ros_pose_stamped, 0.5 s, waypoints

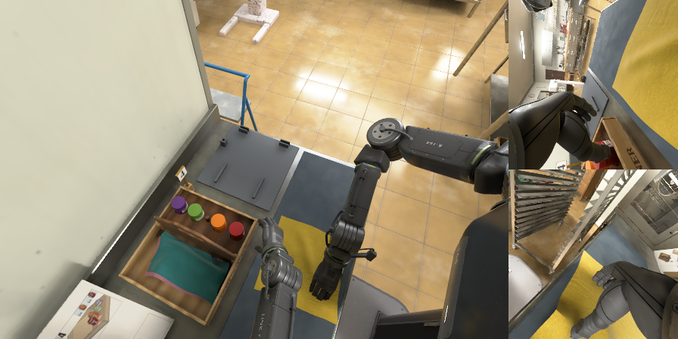R 295 38 22, 1 -9 -100, -9 99 -9, 74, tips 12 -4 105, 18 83 105, 3 81 106, -11 83 103, -23 82 89. L 510 40 102, 58 3 -82, -10 99 -3, 50, tips 12 -8 104, 18 -70 106, 3 -71 105, -11 -71 102, -23 -73 92. Base. Camera 391 239 857, 29 -44 -85, -86 -51 -3
right_pose: {position: {x: 0.2948, y: 0.0384, z: 0.0216}, orientation: {x: -0.046, y: 0.998, z: -0.046, w: 0.004}}
right_gripper: {position: 0.0737}
right_thumb: {thumb_x: 0.0125, thumb_y: -0.0044, thumb_z: 0.1046}
right_index: {index_x: 0.0178, index_y: 0.0828, index_z: 0.1048}
right_middle: {middle_x: 0.0034, middle_y: 0.0810, middle_z: 0.1056}
right_ring: {ring_x: -0.0107, ring_y: 0.0827, ring_z: 0.1025}
right_little: {little_x: -0.0231, little_y: 0.0817, little_z: 0.0890}
left_pose: {position: {x: 0.5102, y: 0.0400, z: 0.1022}, orientation: {x: -0.051, y: 0.952, z: 0.001, w: 0.303}}
left_gripper: {position: 0.0496}
left_thumb: {thumb_x: 0.0122, thumb_y: -0.0083, thumb_z: 0.1042}
left_index: {index_x: 0.0181, index_y: -0.0704, index_z: 0.1057}
left_middle: {middle_x: 0.0028, middle_y: -0.0705, middle_z: 0.1052}
left_ring: {ring_x: -0.0106, ring_y: -0.0707, ring_z: 0.1022}
left_little: {little_x: -0.0234, little_y: -0.0731, little_z: 0.0919}
base: {forward: 0.0000, left: 0.0000, turn_left: 0.000}

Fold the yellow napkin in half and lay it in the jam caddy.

right_pose: {position: {x: 0.2932, y: 0.0494, z: 0.0189}, orientation: {x: -0.046, y: 0.998, z: -0.050, w: 0.002}}
right_gripper: {position: 0.0787}
right_thumb: {thumb_x: 0.0126, thumb_y: -0.0046, thumb_z: 0.1044}
right_index: {index_x: 0.0178, index_y: 0.0833, index_z: 0.1053}
right_middle: {middle_x: 0.0033, middle_y: 0.0913, middle_z: 0.1050}
right_ring: {ring_x: -0.0106, ring_y: 0.0829, ring_z: 0.1025}
right_little: {little_x: -0.0233, little_y: 0.0829, little_z: 0.0883}
left_pose: {position: {x: 0.5103, y: 0.0404, z: 0.1021}, orientation: {x: -0.051, y: 0.952, z: 0.000, w: 0.303}}
left_gripper: {position: 0.0495}
left_thumb: {thumb_x: 0.0123, thumb_y: -0.0081, thumb_z: 0.1042}
left_index: {index_x: 0.0181, index_y: -0.0702, index_z: 0.1057}
left_middle: {middle_x: 0.0029, middle_y: -0.0707, middle_z: 0.1053}
left_ring: {ring_x: -0.0105, ring_y: -0.0709, ring_z: 0.1022}
left_little: {little_x: -0.0233, little_y: -0.0726, little_z: 0.0919}
base: {forward: 0.0001, left: -0.0001, turn_left: 0.000}
